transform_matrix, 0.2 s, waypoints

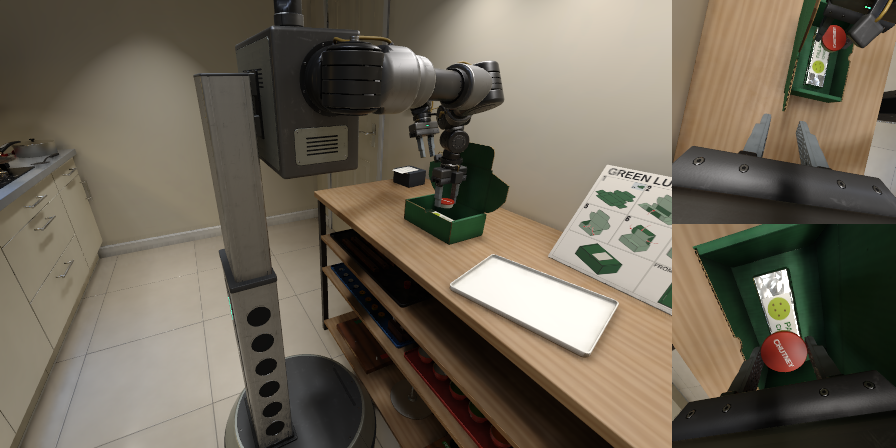R 571 -11 104, 0 0 -100, 100 0 0, 57. L 655 201 220, 0 -37 -93, -100 0 0, 36. Base. Camera -210 -781 499, 39 82 -42, 90 -43 -1
right matrix: 0.000 1.000 -0.004 0.571 1.000 0.000 -0.003 -0.011 -0.003 -0.004 -1.000 0.104; gripper: 0.057
left matrix: 0.001 -1.000 -0.001 0.655 -0.927 -0.001 -0.375 0.201 0.375 0.001 -0.927 0.220; gripper: 0.036
base: 0.000 0.000 0.000

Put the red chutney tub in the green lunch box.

right matrix: -0.002 1.000 0.000 0.574 1.000 0.002 -0.002 0.002 -0.002 0.000 -1.000 0.070; gripper: 0.056
left matrix: 0.001 -1.000 -0.001 0.655 -0.927 -0.001 -0.374 0.199 0.374 0.002 -0.927 0.220
